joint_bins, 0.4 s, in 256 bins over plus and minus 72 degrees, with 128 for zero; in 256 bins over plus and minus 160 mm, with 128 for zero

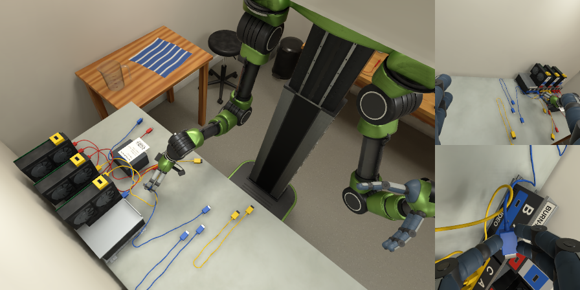R joints 1 0 112 -21 -92 -29, 596 -271 967, 80 -2 -59, 50 55 66, 13, tips 0 -14 144, 12 16 146, -12 16 146. L joints 66 19 137 132 -107 100, 367 352 1346, 81 -50 -29, -40 -85 34, 126, tips 0 75 145, 12 -74 147, -12 -74 147. Torso joints 689. Base. Camera 805 162 1934, -46 -31 -83, -65 76 7

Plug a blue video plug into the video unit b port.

130 151 105 116 121 66 0 128 128 128 128 128 128 128 128 128 128 128 128 128 128 128 255 128 128 128 128 128 128 128 128 128 128 128 128 128
